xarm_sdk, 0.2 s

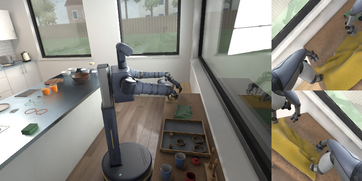R 541 124 31, 5 -2 -100, 96 -26 5, 50, tips 15 14 124, 24 80 125, 7 80 125, -10 40 66, -21 39 59. L 650 284 31, 4 -3 -100, -82 58 -5, 52, tips 15 -14 125, 24 -80 126, 6 -80 126, -10 -40 66, -21 -39 60. Base. Camera -25 -1355 768, 12 92 -37, 99 -15 -7
right.set_servo_cartesian([540.5, 124.2, 30.5, 176.9, 0.1, 74.7])
right.set_gripper_position(446)
right.move_thumb(15.0, 14.3, 124.4)
right.move_index(23.8, 80.0, 125.3)
right.move_middle(6.6, 79.6, 125.2)
right.move_ring(-10.2, 40.5, 65.8)
right.move_little(-21.4, 38.9, 59.2)
left.set_servo_cartesian([650.0, 284.2, 30.8, -177.0, -0.1, -125.2])
left.set_gripper_position(456)
left.move_thumb(14.6, -13.8, 124.5)
left.move_index(23.5, -80.4, 125.7)
left.move_middle(6.0, -80.3, 125.6)
left.move_ring(-10.0, -40.1, 66.2)
left.move_little(-21.3, -39.2, 59.5)
base.move(0.0, 0.0, 0.0)

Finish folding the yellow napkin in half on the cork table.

right.set_servo_cartesian([540.4, 124.4, 31.4, 176.9, 0.0, 74.7])
right.set_gripper_position(455)
right.move_thumb(15.1, 13.6, 124.4)
right.move_index(23.7, 80.4, 125.2)
right.move_middle(6.5, 79.9, 125.1)
right.move_ring(-10.2, 40.5, 66.1)
right.move_little(-21.1, 38.9, 59.1)
left.set_servo_cartesian([649.9, 284.4, 31.2, -177.0, 0.0, -125.2])
left.set_gripper_position(459)
left.move_thumb(14.6, -13.4, 124.5)
left.move_index(23.5, -80.5, 125.6)
left.move_middle(5.9, -80.4, 125.6)
left.move_ring(-10.0, -40.1, 66.3)
left.move_little(-20.7, -38.8, 58.7)
base.move(0.1, 0.0, 0.0)
